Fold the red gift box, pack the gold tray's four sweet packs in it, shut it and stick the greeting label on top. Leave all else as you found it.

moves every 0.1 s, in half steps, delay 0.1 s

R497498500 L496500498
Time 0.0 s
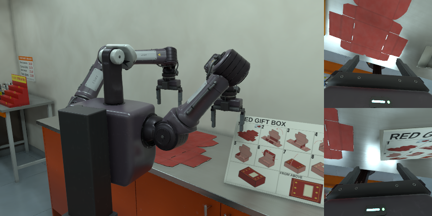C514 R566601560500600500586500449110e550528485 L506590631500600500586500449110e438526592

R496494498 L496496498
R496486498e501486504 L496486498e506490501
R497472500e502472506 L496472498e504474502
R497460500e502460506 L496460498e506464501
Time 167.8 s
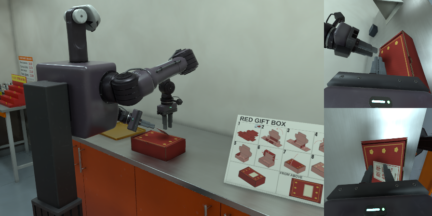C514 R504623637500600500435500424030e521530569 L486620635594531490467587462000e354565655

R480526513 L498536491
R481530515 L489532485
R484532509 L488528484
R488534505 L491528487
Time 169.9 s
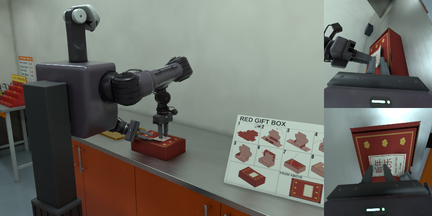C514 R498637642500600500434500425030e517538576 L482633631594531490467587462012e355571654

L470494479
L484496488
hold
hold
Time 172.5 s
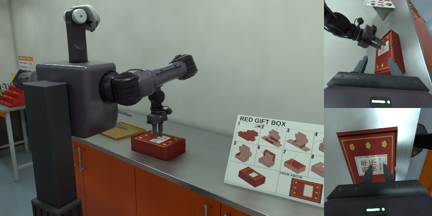C514 R491632632501600500435501424030e522535570 L453614639594531490467587462060e321555638

R546446440e529454439
R547450439e522448437
R547450439e522460435
R544456444
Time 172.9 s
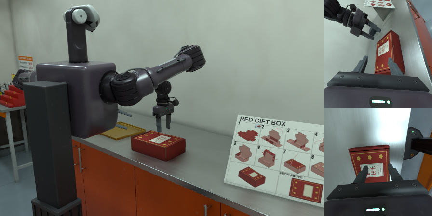C514 R500619620500600501435501424060e529525556 L454614638594531490467587462060e321555638

R527474465
R509492486
hold
hold
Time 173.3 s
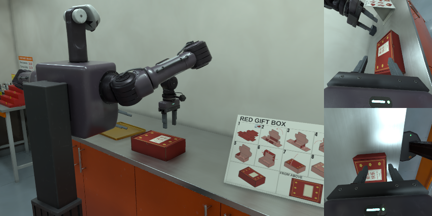C514 R506613613500600501435501424060e532522546 L454614638594531490467587462060e321555638

hold
hold
R500498494
hold
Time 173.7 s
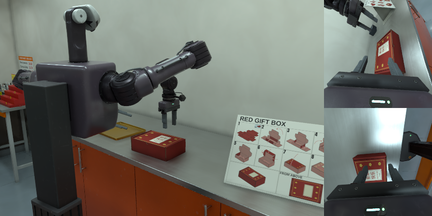C514 R506613613500600500435500424060e532522547 L453614639594531490467587462060e321555638

hold
hold
hold
hold
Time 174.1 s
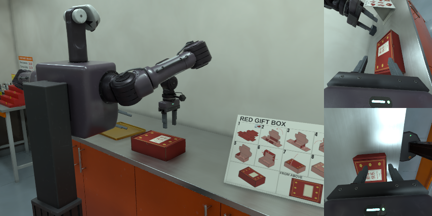C514 R506613613500600500435500424060e532522547 L454614639594531490467587462060e321555638

hold
hold
hold
hold
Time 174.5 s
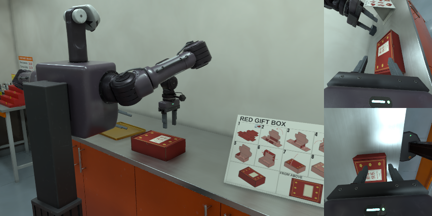C514 R506613613500600500435500424060e532522547 L454614639594531490467587462060e321555638

done
